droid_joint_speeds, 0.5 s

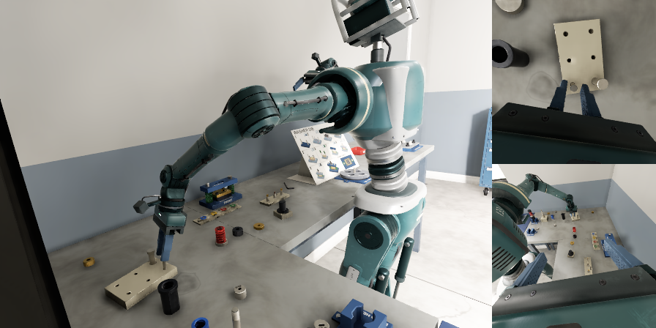R joints 56 36 -12 117 -65 91 -24, 358 -106 466, -5 90 -44, 99 11 11, 110. L joints 55 95 -88 87 -106 54 84, 305 661 69, 5 30 -95, 99 -16 0, 26. Torso joints 497. Base. Camera -344 925 461, 72 -65 -24, -69 -72 -8

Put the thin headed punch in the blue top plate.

[0.00, 0.00, 0.00, 0.00, 0.00, 0.00, 0.00, 0.00, 0.00, 0.00, 0.00, 0.00, 0.00, 0.00, 0.00, 1.00, 0.000, 0.000, 0.000, 0.000]
